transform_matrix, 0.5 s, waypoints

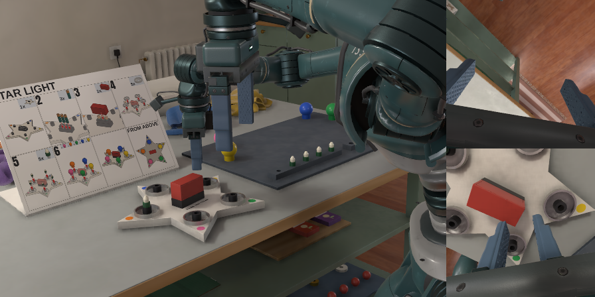R 482 -140 104, 1 0 -100, 25 -97 0, 32. L 269 318 329, 0 0 -100, 0 100 0, 110. Base. Camera 71 1070 562, 26 -91 -32, -96 -26 -5
right matrix: 0.969 0.247 0.012 0.482 0.247 -0.969 0.002 -0.140 0.012 0.001 -1.000 0.104; gripper: 0.032
left matrix: -1.000 0.000 0.000 0.269 0.000 1.000 -0.001 0.318 0.000 -0.001 -1.000 0.329; gripper: 0.110
base: 0.000 0.000 0.000

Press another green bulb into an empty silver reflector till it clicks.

right matrix: 0.969 0.248 0.003 0.355 0.248 -0.969 0.002 -0.295 0.003 -0.001 -1.000 0.104
left matrix: -1.000 0.000 0.000 0.268 0.000 1.000 0.000 0.318 0.000 0.000 -1.000 0.329
